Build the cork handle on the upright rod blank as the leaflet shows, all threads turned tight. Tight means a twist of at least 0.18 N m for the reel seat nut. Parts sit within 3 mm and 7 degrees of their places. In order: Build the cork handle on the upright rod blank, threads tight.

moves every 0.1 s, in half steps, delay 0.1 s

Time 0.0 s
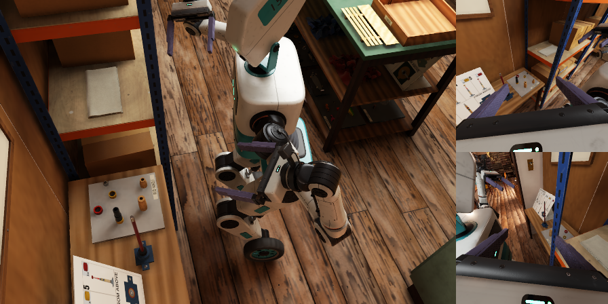C554 R480722507499545411404525514128e481759600 L512717392426551544541482590128e587754368

hold
B496500497
B487500489
B474500478
B462501468
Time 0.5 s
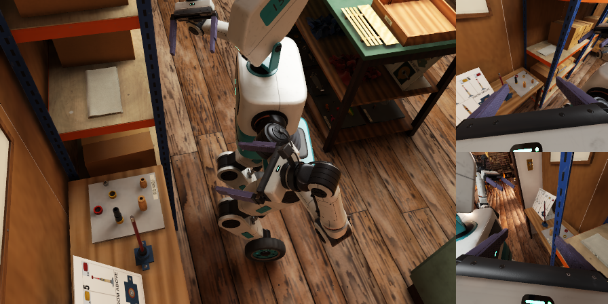C554 R484722509497545411405525516128e485759601 L513718393427551545543482589128e587754368

B452502460
L500500500 B444503454
R502500500 B439503450
B438503448
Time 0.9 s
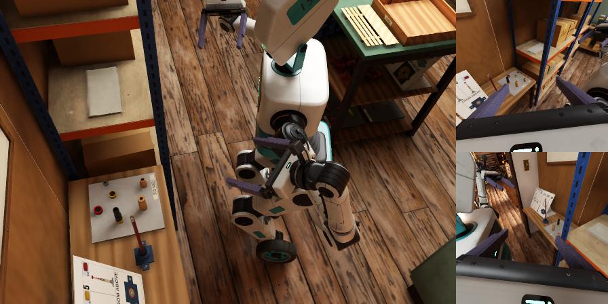C554 R509722518486545412407525528128e518759608 L523717399433551554554482582128e593754365

B439503448
B443502452
B449502457
B458502464
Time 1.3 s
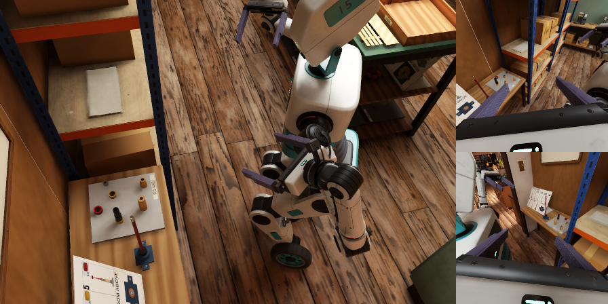C554 R540722524472545415413525542128e563759612 L535717404442551564566482573128e599754360

B468501473
L498500500 B481500484
L500500500
B500500504
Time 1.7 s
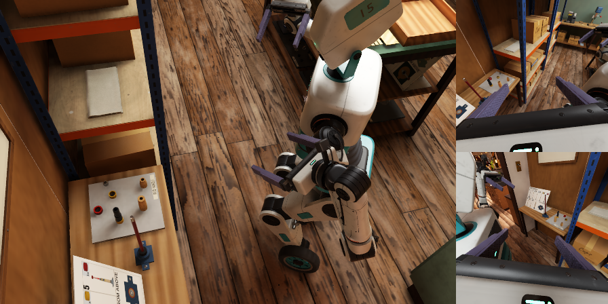C554 R554722525466545417416525548128e588759611 L542717405447551568571483568128e602754356

R496500499 B501500513
B500500522
B499500531
L500500498 B499500538
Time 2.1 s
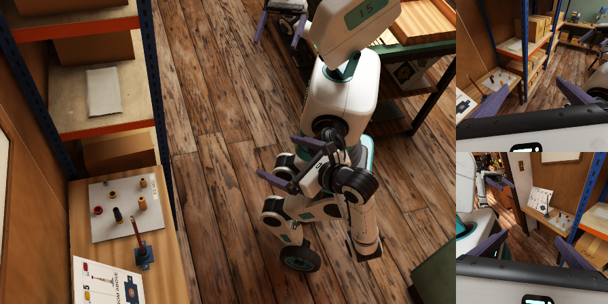C554 R551722521472545415413525543128e580759609 L546717401443551564566482573128e610754356

B500500545
B500500553
R498500498 B500500559
R500500498 B500500565
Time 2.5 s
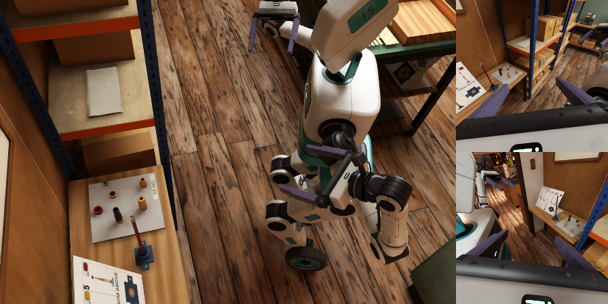C554 R547722511483545412408525530128e567759604 L558717392435551556556482581128e624754355

B500500570
B500500574
L502500500 B500500577
B500500579
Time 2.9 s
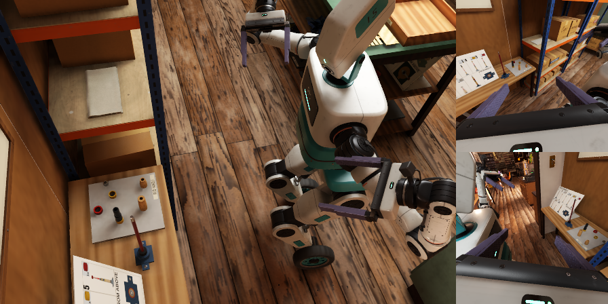C554 R543722495503545411404525510128e543759590 L580717381424551541537482591128e651754360

B500500581
B500500581
B500500581
B500500580
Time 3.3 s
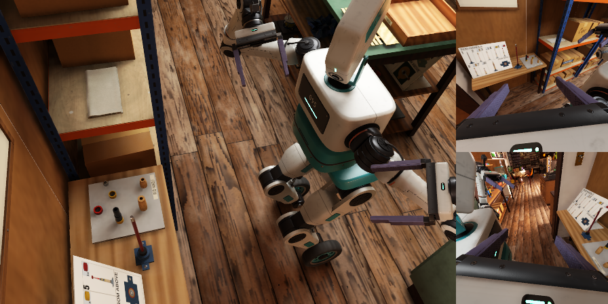C554 R542722476525545414404525486128e519759568 L607717374417551521514482598128e681754371

B500500577
B500500574
R500500500 B500500570
B500500565
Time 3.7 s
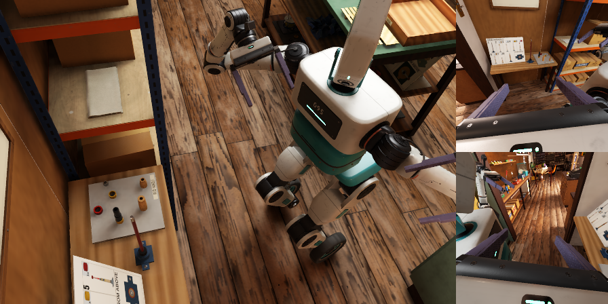C554 R547722459544545422410525464128e502759542 L633717375414551501490482598128e706754389

B500500559
B500500553
L498500500 B500500546
B500500539
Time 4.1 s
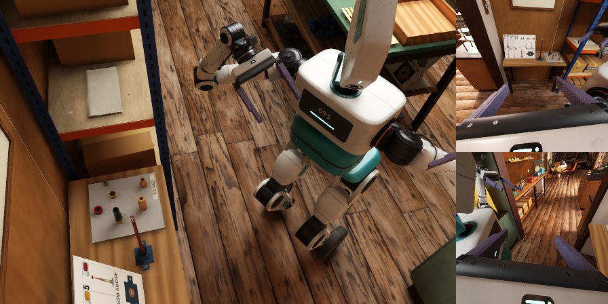C554 R552722446557545431418525449128e494759520 L652717379415551486473482595128e722754407

B500500531
B500500523
B500500514
R498500502 L498500500
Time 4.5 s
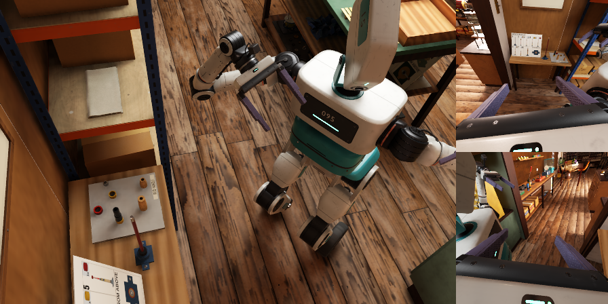C554 R556722440563545437423525442128e490759506 L661717382417551478465482592128e730754419

B504500494
B510500482
B517500470
L497502497 B524499459
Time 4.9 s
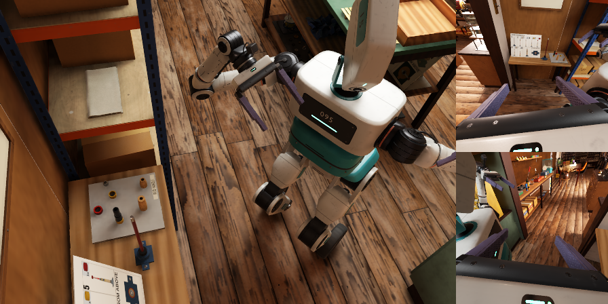C554 R553722441560545434421525444128e490759508 L655717379416551481468482593128e727754415

B530499449
L496500499 B535498440
B539498433
R498500502 B542497428
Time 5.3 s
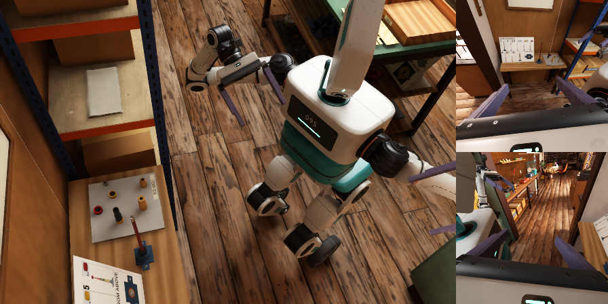C554 R536722443549545425413525458128e486759518 L627717365414551495484482597128e706754391

L498500500 B543497425
B544497424
B543497426
B541497429
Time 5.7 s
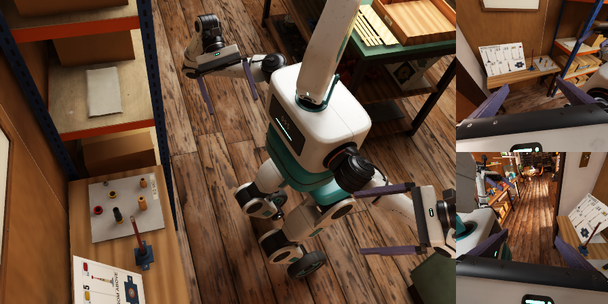C554 R512722451528545415405525482128e482759539 L579718352416551517510482598128e658754355

B538497434
R502500500 B533498442
B528499451
B522499461
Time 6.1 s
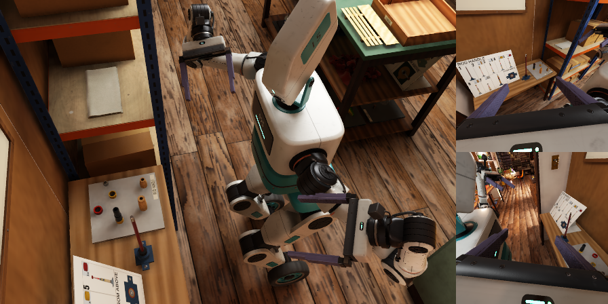C554 R497722460514545412403525498128e483759550 L548718351420551531525482595128e630754342

B516500473
L504498501 B509500485
R502500498 L507500497
L504500499
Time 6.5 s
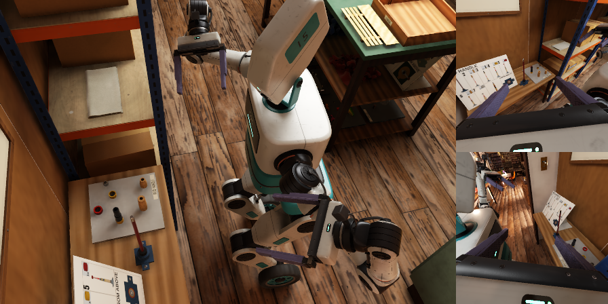C554 R492722465507545411403525505128e484759557 L535718352422551537532482593128e611754336

hold
hold
hold
hold
R503520488498502502460 L478496506495506495460
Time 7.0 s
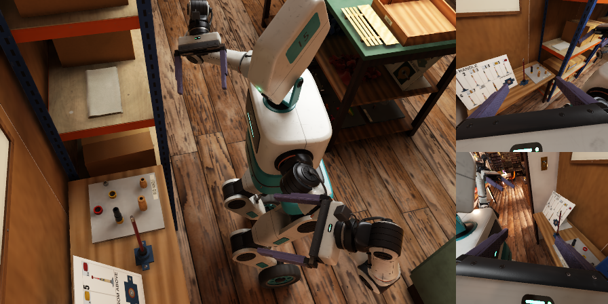C554 R492722465508545411403525505128e484759557 L535717352422551536532482593128e612754336

R505544475497506503460 L452494514490512490460
R504568460495508505460 L426490521485516486460
R504582452492510507460 L411488526483520484500
R486584450492510509460 L401492532485522483460
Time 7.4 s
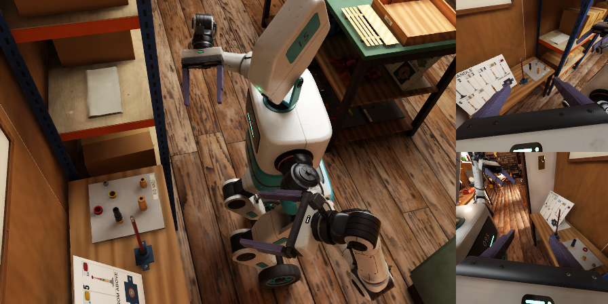C554 R493736456501542409403522509076e489771558 L521715357433563539542488590096e596742326

R461580451494510509477 L400500536487520483460
R450578448494512507500 L403508543491516484473
R448580446492512507500e540572476 L406514549495514485500e354486493
R452582447492514509500 L409520554499510487500
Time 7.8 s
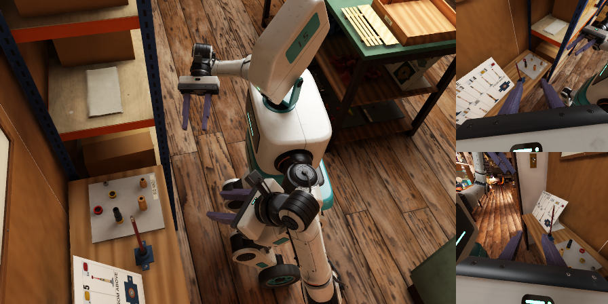C554 R485751446492538408403517515053e495782556 L502716365446573542551489585050e568736319

R453586451491516512500 L414524557501506488500
R459592461489520514500 L417532562501504488500
R465598472486524515500 L421538565503502488500
R480600490484526517500 L426544568503498488500
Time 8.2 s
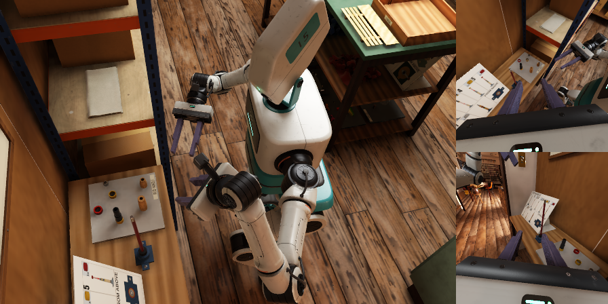C554 R475773436475527407405509529053e515802552 L481724379457579545553482583050e541734323

R497600505484526517500 L432546569503494488500
R520590521486524517500 L435548572500490492500
R537576528489522514500 L437554572499488494500
R539552527492516510500 L442558571497486495500
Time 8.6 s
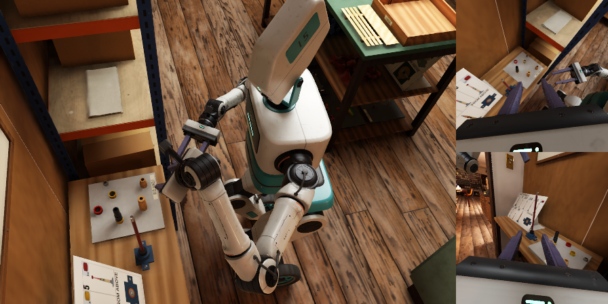C554 R477790439458514410410502543053e541808557 L468733393461582542548478585050e530735328

R530532521495510505500 L446560570495482497500
R516516512498504502500 L450566569493478503500
L453574566490478506500
L460582555487478512500
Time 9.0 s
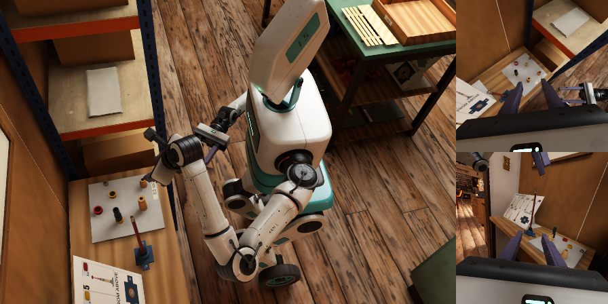C554 R483796442452509413412500548053e558804561 L457747409457584533535482592050e518736335

L468590544486478515500
L480598528488480520500
L486604515488484520500
L492606509491490514500
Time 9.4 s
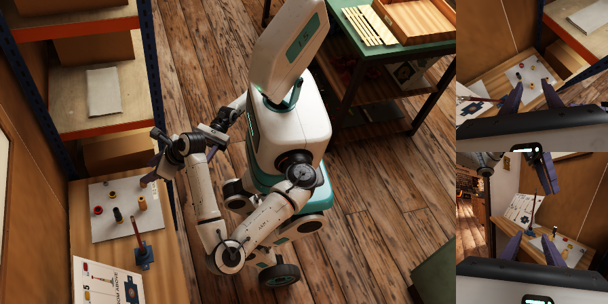C554 R483796442452510413412500548053e558804561 L450771417442580515520497598050e511745341

L490606506494494509500
L485608503
L483608503e515550495
L484604501e515544497
